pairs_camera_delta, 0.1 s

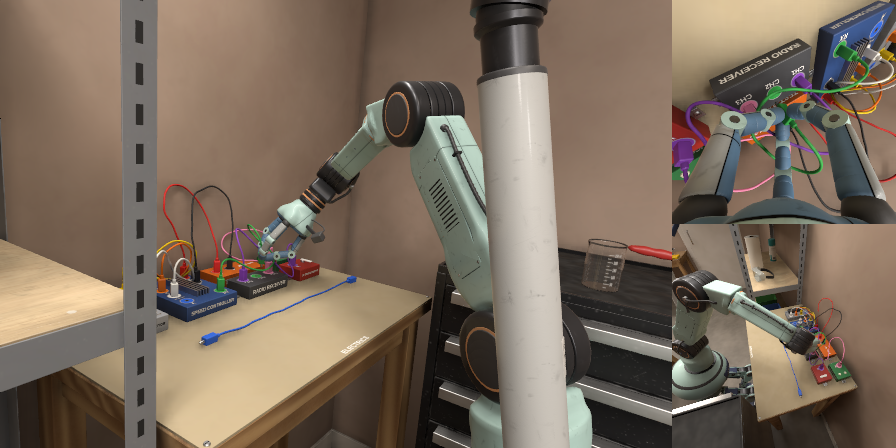R -163 71 1032, -67 75 1, -71 -63 -30, 7, tips 0 -8 143, 12 5 145, -12 5 145. Base. Camera 356, 8 -98 -19

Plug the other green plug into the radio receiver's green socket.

position x=-11 y=+8 z=-1 rotation rx=-0.2 ry=+0.0 rz=+0.4 grip=-7 thumb thumb_x=+0 thumb_y=+8 thumb_z=-4 index index_x=-17 index_y=-8 index_z=-10 middle middle_x=+18 middle_y=-8 middle_z=-11 | base forward=+0 left=+0 turn_left=+0.0
